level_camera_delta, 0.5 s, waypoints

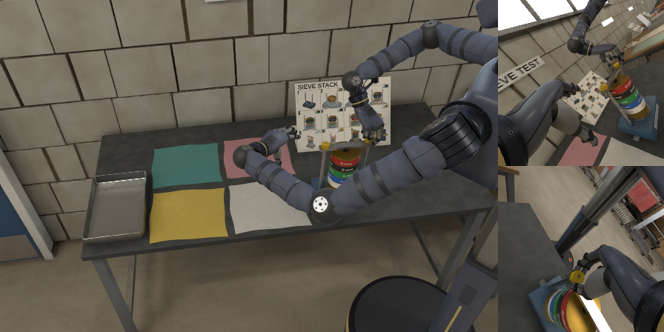R 403 1034 1215, 0 100 0, 61 0 -79, 21, tips 15 26 125, 24 62 126, 6 61 125, -10 41 62, -21 39 56. L 102 997 1119, 38 82 43, -54 58 -61, 96, tips 15 12 123, 21 -106 124, 4 -106 125, -13 -107 122, -28 -104 102. Base. Camera 1324, -2 69 72, 100 3 0

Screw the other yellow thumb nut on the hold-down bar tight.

R500500500500509500485t501515496i498491497m500493497r500501495l500500496 L500500500i500500500m500500500
